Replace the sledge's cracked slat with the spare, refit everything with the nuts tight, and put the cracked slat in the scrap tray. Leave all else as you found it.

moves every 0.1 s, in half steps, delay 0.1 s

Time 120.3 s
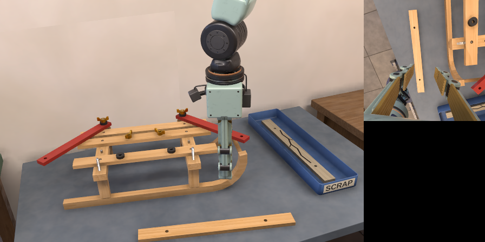C528 R518642453501600501511499599064e556448431

R481580477496480501500
R482590479499478503500
R486592484499480503500
R488578485499486503500
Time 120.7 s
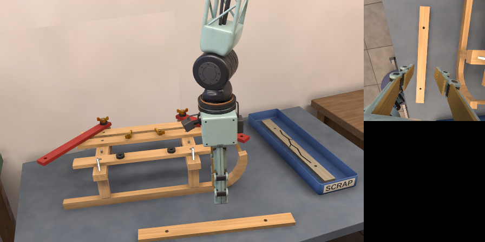C528 R513659447501600500497500600064e539460435

R492556490
R498528494
hold
hold
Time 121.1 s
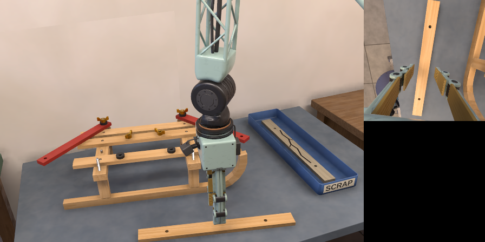C528 R511672445501600500490500600064e528470438

hold
R504516499
R507534497
R506548498
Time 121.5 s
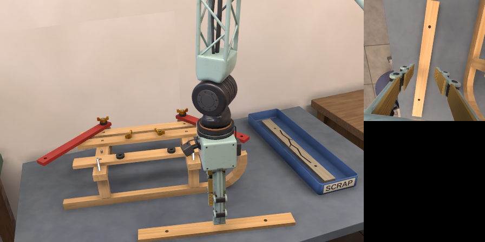C528 R512672445500600500491500600064e527471438

R501550497501502502500
R499540498
R500530500
hold
